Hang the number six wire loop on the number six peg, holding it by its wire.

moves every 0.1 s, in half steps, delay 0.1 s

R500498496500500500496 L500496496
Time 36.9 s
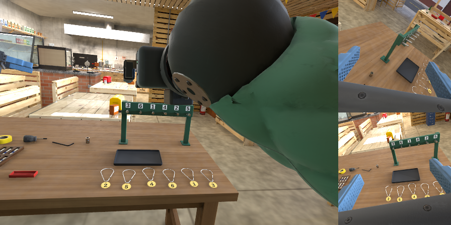C514 R493508337475518595597498526110e601558228 L362517438582525552557477421110e246535310

R503506508498500499500
R506520527494502499489
R509540550486502498500
R514558569480502496493
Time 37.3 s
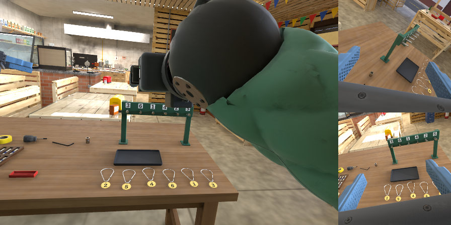C514 R494513344476524594597499525099e600559231 L362517438582525552557477421110e246535310

R516566579478504495500
R516568579478504495493e487514551
R516568579478504495500
R516566579477504497493
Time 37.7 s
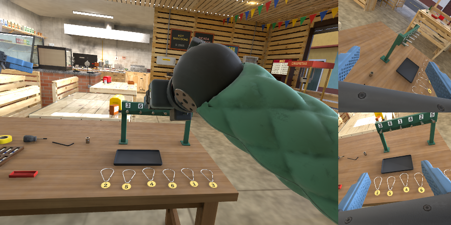C514 R498527360479538590597499523085e598560238 L362517438582525552557477421110e246535310

R516564579477504497500
R516566579480504496493
R516566579478502495500 L501496498
R518566580477502497492
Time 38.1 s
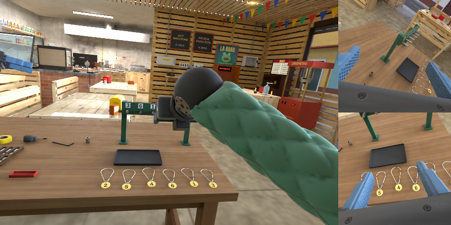C514 R501544380482555582598500521071e593561253 L362517438582525552557477421110e246535310

R517566577477504497500e470506563
R515572576476504496494e466506568 L500496496
R514574574475504493500e467502566
R512578568475504493500 L500496496
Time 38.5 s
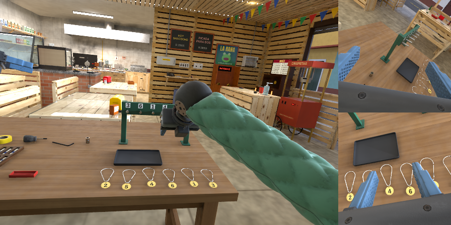C514 R505560397486569571598501519057e587561265 L362517438582525552557477421110e246535310

R510584561478504495500
R507588553480504496500
R504592541482504496500
R498592530482504496500
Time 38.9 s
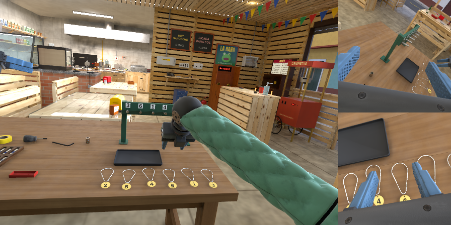C514 R506580410490581558599501516057e581564276 L362517438582525552557477421110e246535309

R498576519485504495500
R498550510488502497500
R499526502
R501508498
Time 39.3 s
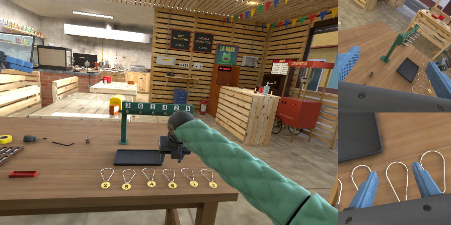C514 R506593413492586551599500515057e577567280 L362517438582525552557477421110e246535309

hold
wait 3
R499496497
R500494496
hold
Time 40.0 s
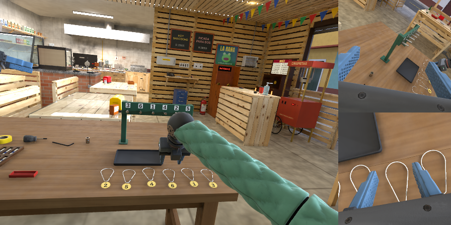C514 R506593413492586551599500514057e577568280 L362517438582525552557477421110e246535309

R502494496
hold
hold
R497508501
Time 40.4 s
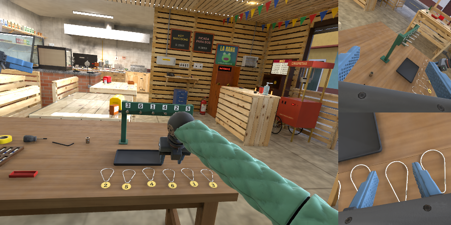C514 R506593413492586551599500514057e577567280 L362517438582525552557477421110e246535309

R498518504
R498526506
R499528508498498499500
R497526507
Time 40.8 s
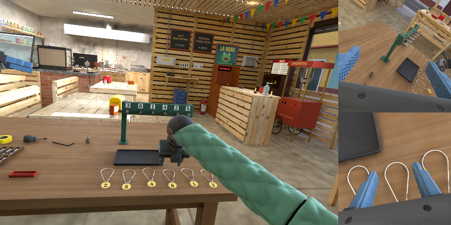C514 R506598414492586551599500515057e576570281 L362517438582525552557477421110e246535309

R498520506
R497516501
R498510499
R499508497
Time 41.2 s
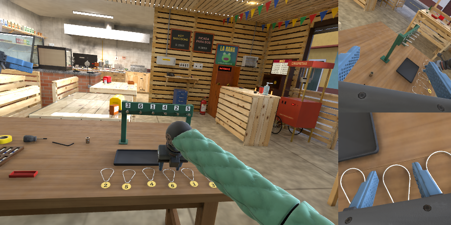C514 R505602416492586550599500515057e575572281 L362517438582525552557477421110e246535309

R501506498
R501502498
R501502498500500500497
hold
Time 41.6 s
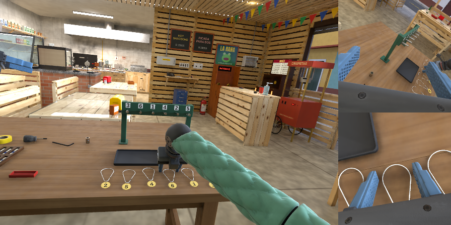C514 R505604416492586550599500515057e575572281 L362517438582525552557477421110e246535309

hold
R499502497500500500497
hold
R501502498500500500497
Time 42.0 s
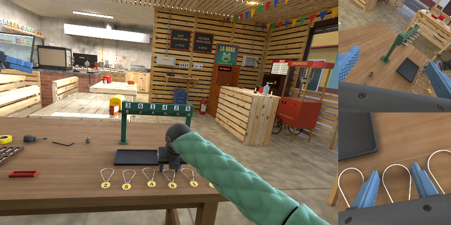C514 R505604416492586551599500515052e575573281 L362517438582525552557477421110e246535309

hold
R501502498500500500497
hold
R501502498500500500496
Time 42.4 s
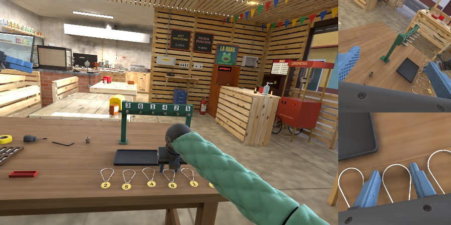C514 R505604416492586551599500515048e575573281 L362517438582525552557477421110e246535309

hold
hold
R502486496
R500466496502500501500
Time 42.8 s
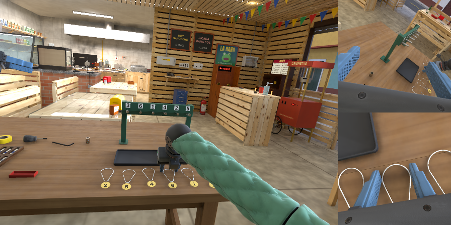C514 R505603416492586551599500515047e575572281 L362517438582525552557477421110e246535309

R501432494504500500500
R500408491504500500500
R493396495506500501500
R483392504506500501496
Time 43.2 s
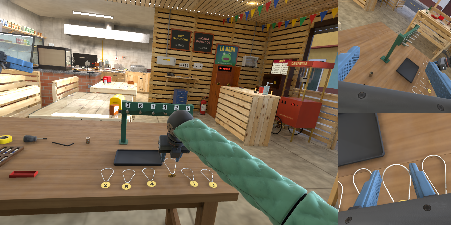C514 R505589415492584553599500515047e577567281 L362517438582525552557477421110e246535309

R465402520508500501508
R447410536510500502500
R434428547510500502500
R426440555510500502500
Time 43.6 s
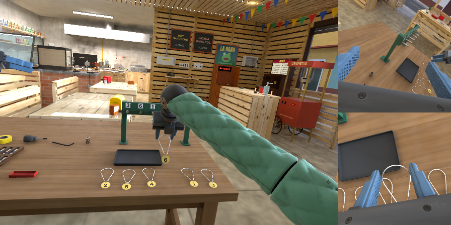C514 R496569421491581558599500515047e573557288 L362517438582525552557477421110e246535309

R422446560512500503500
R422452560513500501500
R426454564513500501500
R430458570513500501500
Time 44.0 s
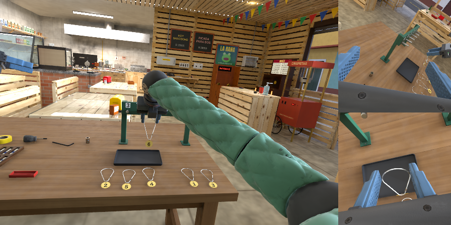C514 R480558435490576564599500516047e562551301 L362517438582525552557477421110e246535309

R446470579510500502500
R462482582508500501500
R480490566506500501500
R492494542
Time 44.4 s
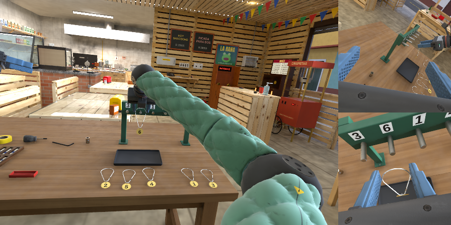C514 R469553454489572568599500516047e545547315 L362517438582525552557477421110e246535309

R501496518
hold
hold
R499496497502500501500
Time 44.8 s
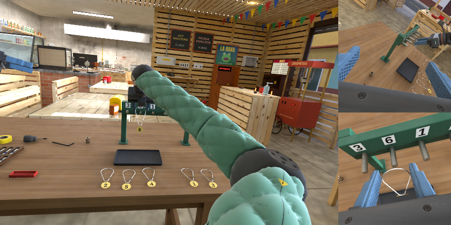C514 R469553456489571569599500516047e543547317 L362517438582525552557477421110e246535309

hold
hold
hold
R498506514
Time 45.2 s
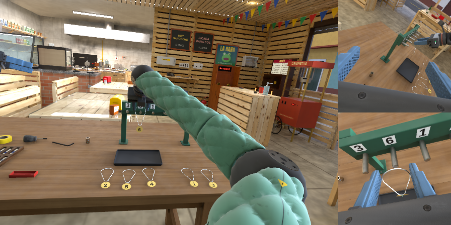C514 R469553456489571570599500516047e543547317 L362517438582525552557477421110e246535309

R496514535
R493518541
R494516534
R496516524
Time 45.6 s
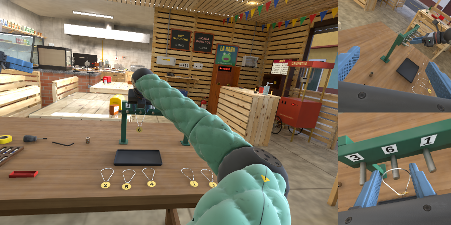C514 R467558465489571569599500516047e537548320 L362517438582525552557477421110e246535309

R497514516
R499512508
R499510502
R501504498
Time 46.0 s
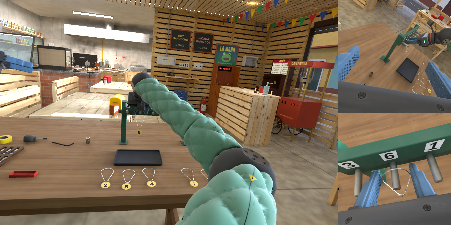C514 R467561468489571570599500516047e534550322 L362517438582525552557477421110e246535309

hold
hold
R500498496500500500513
hold
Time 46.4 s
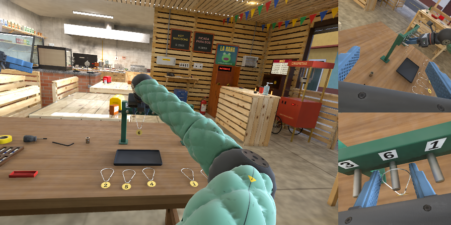C514 R467561468489571570599500516047e534550322 L362517438582525552557477421110e246535309

hold
hold
hold
R504492482
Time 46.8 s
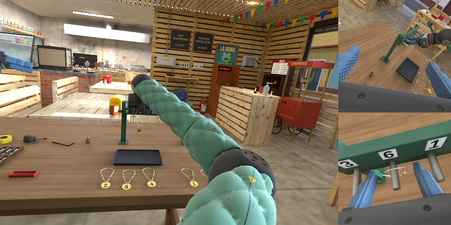C514 R467562468489571570599500516060e534550322 L362517438582525552557477421110e246535309

R507484459500500500509
R512470431
R514452412500500500508
R514448419
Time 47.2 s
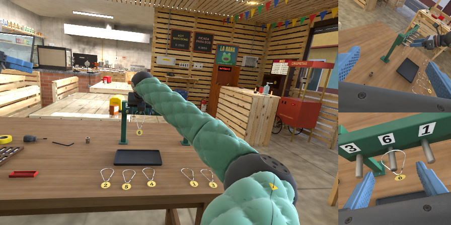C514 R469558457489571570599500515077e541550318 L362517438582525552557477421110e246535309

R508456440
R503472464
hold
hold
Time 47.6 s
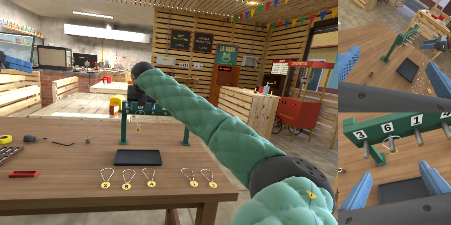C514 R470550447489571570599500515077e550547312 L362517438582525552557477421110e246535309

hold
hold
hold
R500494496
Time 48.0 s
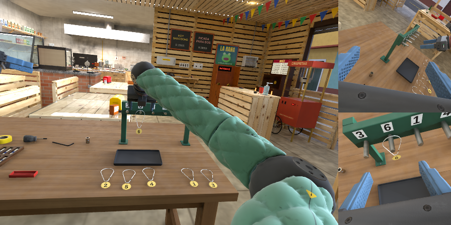C514 R470550447489571570599500515077e550547312 L362517438582525552557477421110e246535309

hold
hold
hold
hold
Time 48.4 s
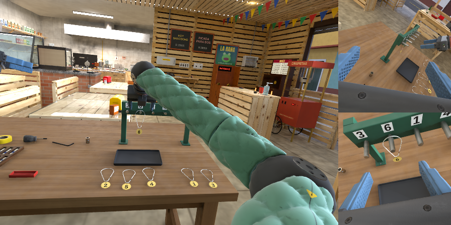C514 R470550447489571569599500515077e550547312 L362517438582525552557477421110e246535309

hold
hold
hold
hold
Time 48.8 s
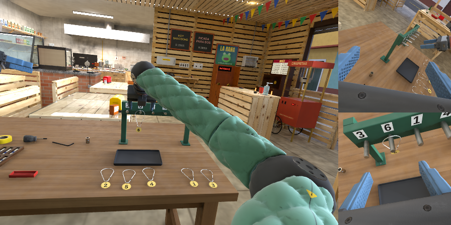C514 R470550447489571569599500515077e550547312 L362517438582525552557477421110e246535309

hold
hold
hold
hold
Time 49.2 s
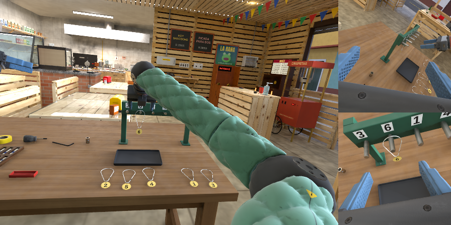C514 R470550447489571569599500515077e550547312 L362517438582525552557477421110e246535309

hold
hold
hold
hold
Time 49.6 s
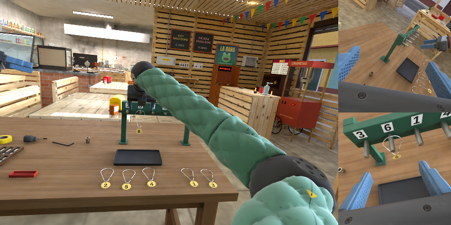C514 R470550447489571569599500515077e550547312 L362517438582525552557477421110e246535309

hold
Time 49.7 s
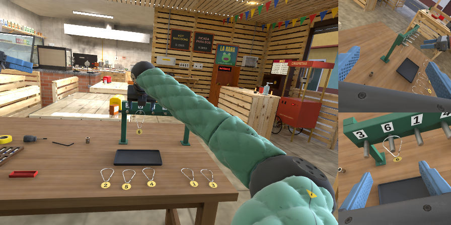C514 R470550447489571569599500515077e550547312 L362517438582525552557477421110e246535309

hold
hold
hold
hold
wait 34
done
